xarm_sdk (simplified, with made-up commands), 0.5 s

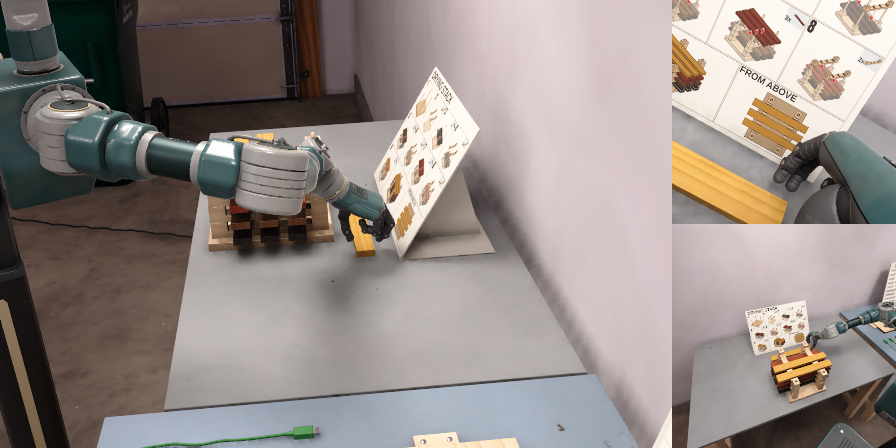R 579 -155 44, 8 20 -98, 93 -37 1, 41, tips 15 18 124, 24 75 125, 6 75 125, -10 40 66, -21 39 60. Base. Camera -91 -1406 796, 39 80 -46, 89 -46 -5
arm.set_servo_cartesian([579.4, -155.4, 43.8, 179.7, -12.3, 68.3])
arm.set_gripper_position(365)
arm.move_thumb(15.1, 18.4, 124.3)
arm.move_index(23.5, 74.5, 125.4)
arm.move_middle(6.2, 74.7, 125.2)
arm.move_ring(-9.8, 40.3, 66.0)
arm.move_little(-21.4, 38.6, 59.6)
base.move(0.0, 0.0, 0.0)

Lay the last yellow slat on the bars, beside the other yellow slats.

arm.set_servo_cartesian([579.6, -155.4, 30.9, 179.6, -12.3, 68.3])
arm.set_gripper_position(429)
arm.move_thumb(15.1, 14.4, 124.3)
arm.move_index(23.5, 78.5, 125.5)
arm.move_middle(6.2, 78.7, 125.2)
arm.move_ring(-9.9, 40.2, 65.3)
arm.move_little(-21.2, 38.6, 59.6)
